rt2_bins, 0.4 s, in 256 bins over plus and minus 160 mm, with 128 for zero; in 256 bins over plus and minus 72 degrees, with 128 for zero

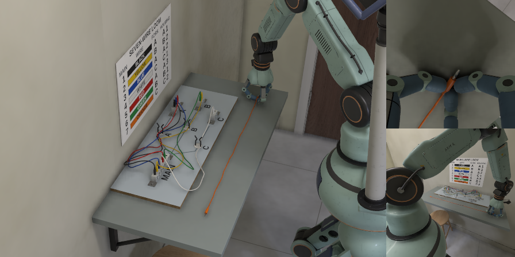R 362 -349 -1, 0 1 -100, -100 -2 0, 9, tips 0 -15 132, 12 7 132, -7 5 132. Base. Camera -15 1445 1254, 26 -75 -61, -94 -35 2

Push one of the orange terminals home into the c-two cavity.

0 128 129 131 128 129 129 255 128 130 126 125 126 126 131 127 126 128 128 128
